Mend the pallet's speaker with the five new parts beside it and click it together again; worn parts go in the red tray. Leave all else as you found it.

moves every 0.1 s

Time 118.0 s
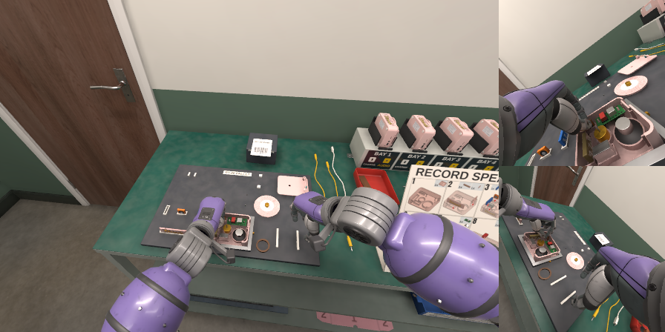C545 R534621320500600500462500593025t515519624i515575626m507543574r490540566e603581252 L480641342505590544490544411000t520464625i520452620m506456574r490460566e438607233 E505545

R500500500 L501486508500500501500
hold
hold
hold
Lt501510500i501502500
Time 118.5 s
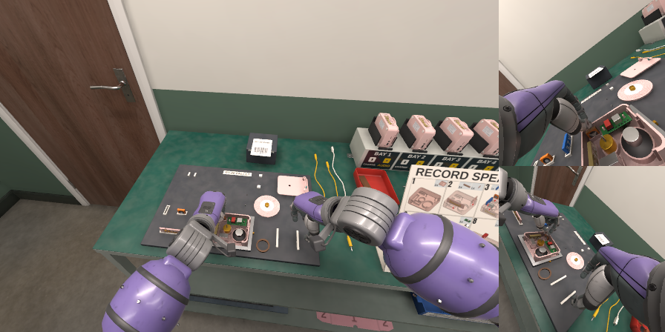C545 R534621320500600500462500593025t515519624i515575626m507543574r490540566e603581252 L480638343505590544490544411000t520464625i520452620m506456574r490460566e438607235 E505545

hold
hold
Li500501500
hold
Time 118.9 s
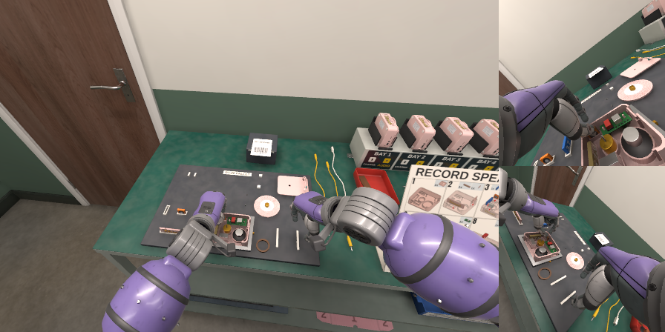C545 R534621320500600500462500593025t515519624i515575626m507543574r490540566e603581252 L480638343505590544490544411004t521474625i520455620m506456574r490460566e438607235 E505545

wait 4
L500506501t499502500
L500512501
L500512501500500499500
L500508500
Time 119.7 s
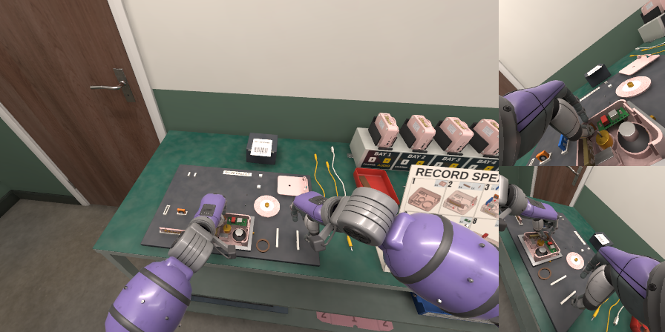C545 R534621320500600500462500593025t515519624i515575626m507543574r490540566e603581252 L480642343505590543490544411006t520476625i520455620m506456574r490460566e439608235 E505545

L500505500
L500504500
L500504500t500499500i500499500
hold
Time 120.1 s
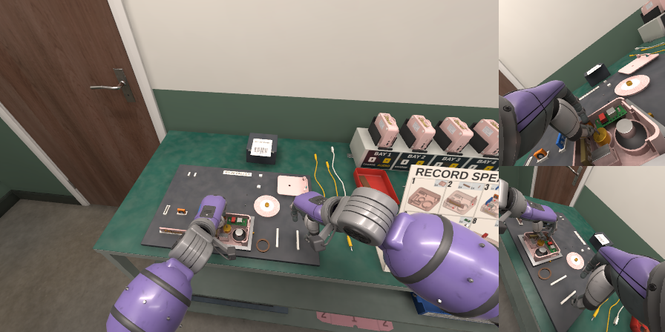C545 R534621320500600500462500593025t515519624i515575626m507543574r490540566e603581252 L480643344505590544490544411005t520476625i520456619m506456574r490460566e439608235 E505545

hold
L500502499i500497501
hold
L500502499i500498501
